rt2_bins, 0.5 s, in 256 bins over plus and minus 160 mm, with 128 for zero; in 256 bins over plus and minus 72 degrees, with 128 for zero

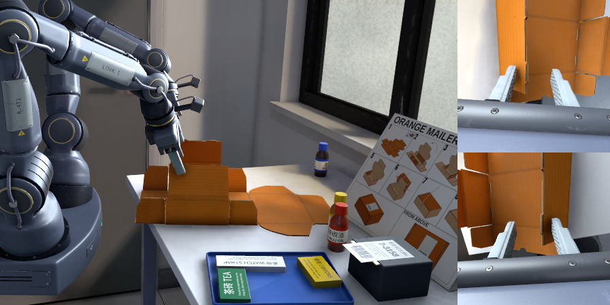R 377 -47 956, 31 38 -87, 9 -93 -37, 49. L 376 154 954, 31 -37 -88, -7 -93 37, 48. Base. Camera 389 -1244 1328, 8 96 -28, 100 -7 5

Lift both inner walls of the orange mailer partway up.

0 129 116 123 128 128 128 158 128 140 124 128 128 128 157 128 128 128
